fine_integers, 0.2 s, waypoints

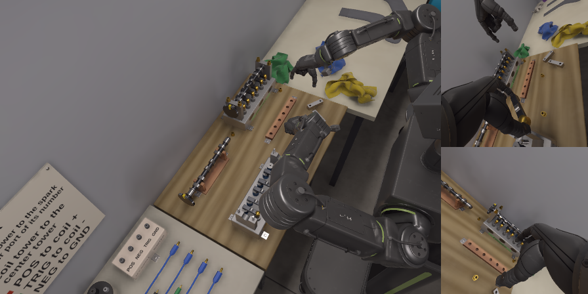R 464 -260 271, -1 1 -100, 100 -8 -1, 49, tips 13 -3 105, 12 81 105, 6 36 62, -8 34 55, -18 32 50. L 411 -78 198, 0 0 -100, -69 73 -1, 39, tips 12 -4 105, 12 -73 105, 5 -38 53, -8 -34 48, -18 -34 44. Base. Camera 275 560 1108, 33 -45 -83, -88 -46 -10
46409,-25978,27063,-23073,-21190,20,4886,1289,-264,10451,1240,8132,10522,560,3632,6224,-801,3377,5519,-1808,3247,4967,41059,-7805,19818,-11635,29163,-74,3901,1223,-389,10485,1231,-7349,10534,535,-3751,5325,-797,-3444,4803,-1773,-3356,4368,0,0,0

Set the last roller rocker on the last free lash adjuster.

46430,-25968,27056,-23078,-21191,26,4953,1287,-354,10449,1244,8148,10519,562,3633,6234,-802,3378,5532,-1793,3247,4972,43677,-2110,20159,-16053,26982,-49,2355,1349,-2264,10369,1368,-5532,10378,536,-3751,5225,-897,-3544,4703,-1773,-3456,4268,5,-1,0
